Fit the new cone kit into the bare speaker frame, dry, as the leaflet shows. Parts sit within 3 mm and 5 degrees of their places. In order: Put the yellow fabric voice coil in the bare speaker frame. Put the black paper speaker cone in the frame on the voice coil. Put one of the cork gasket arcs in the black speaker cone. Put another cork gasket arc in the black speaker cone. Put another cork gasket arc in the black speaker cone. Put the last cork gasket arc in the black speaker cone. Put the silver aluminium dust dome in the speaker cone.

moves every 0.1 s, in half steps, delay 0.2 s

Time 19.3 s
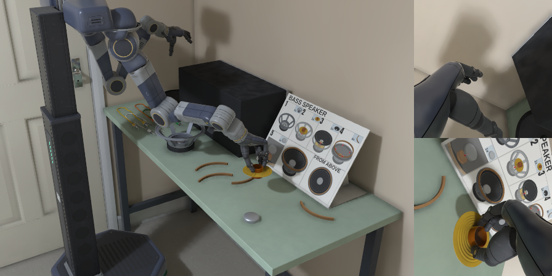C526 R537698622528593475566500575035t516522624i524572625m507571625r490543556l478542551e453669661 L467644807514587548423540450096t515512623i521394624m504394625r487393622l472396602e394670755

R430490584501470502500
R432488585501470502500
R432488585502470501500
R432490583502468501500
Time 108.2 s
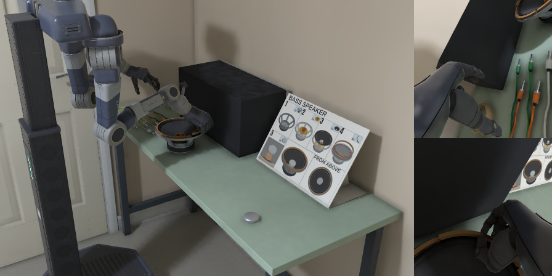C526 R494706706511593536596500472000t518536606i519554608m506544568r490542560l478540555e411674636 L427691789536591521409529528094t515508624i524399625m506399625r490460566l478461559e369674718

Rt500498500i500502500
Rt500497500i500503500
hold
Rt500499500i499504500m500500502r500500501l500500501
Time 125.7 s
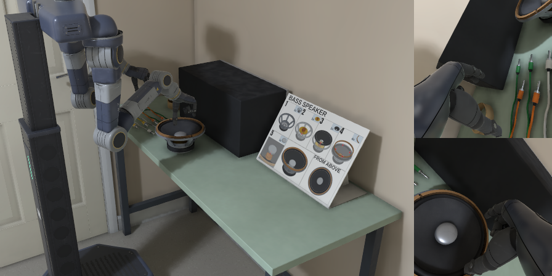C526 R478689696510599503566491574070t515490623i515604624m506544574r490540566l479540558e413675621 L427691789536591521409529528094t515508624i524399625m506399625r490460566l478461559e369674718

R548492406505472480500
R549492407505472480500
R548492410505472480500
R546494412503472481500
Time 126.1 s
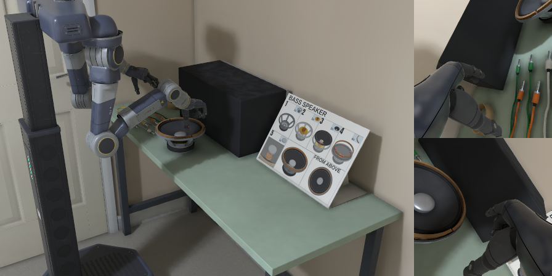C526 R490687676524597510547479586073t515488623i515606623m506544574r490540566l478539559e407673612 L427691788536591521409529528094t515508624i524399625m506399625r490460566l478461559e369674718

R541494422503476482500
R534494435504480486500
R523496450503484489500
R516496467500488492500
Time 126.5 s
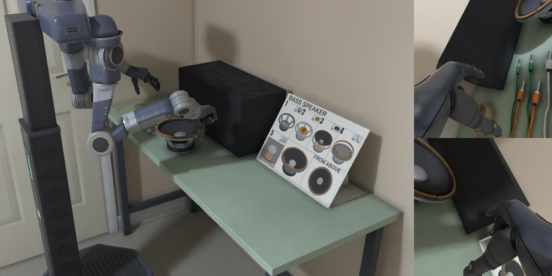C526 R500685659533592519527471592073t515488623i515606623m506544574r490540566l478539559e409674621 L427691788536591521409529528094t515508624i524399625m506399625r490460566l478461559e369674718

R507498481499494496500
R502498493499498498500
hold
hold
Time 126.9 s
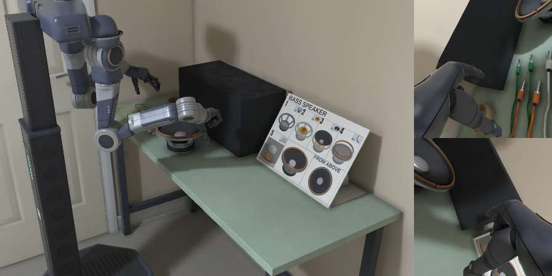C526 R502685654536591521521470593073t515488623i515606623m506544574r490540566l478539559e413675627 L427691788536591521409529528094t515508624i524399625m506399625r490460566l478461559e369674718

hold
hold
R498500501
R496500501
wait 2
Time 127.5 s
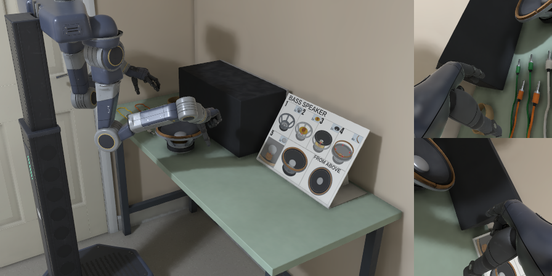C526 R502685655536591521521470593073t515488623i515606623m506544574r490540566l478539559e412675626 L427691788536591521409529528094t515508624i524399625m506399625r490460566l478461559e369674718

hold
hold
hold
hold
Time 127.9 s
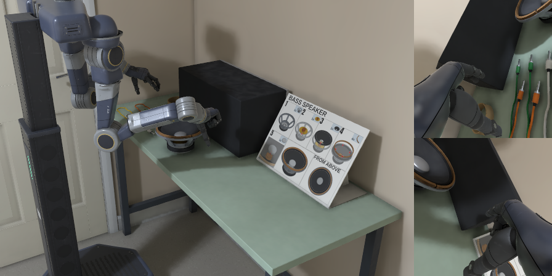C526 R502685655536591521521470593073t515488623i515606623m506544574r490540566l478539559e412675626 L427691788536591521409529528094t515508624i524399625m506399625r490460566l478461559e369674718

hold
hold
hold
hold
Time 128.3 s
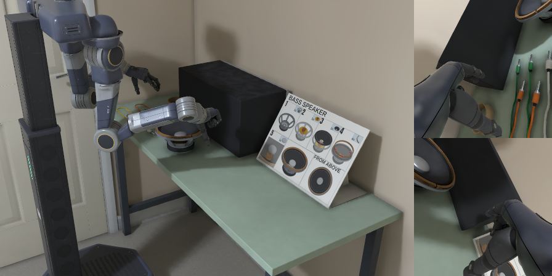C526 R502685655536591521521470593073t515488623i515606623m506544574r490540566l478539559e412675626 L427691788536591521409529528094t515508624i524399625m506399625r490460566l478461559e369674718

hold
hold
hold
hold
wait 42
done
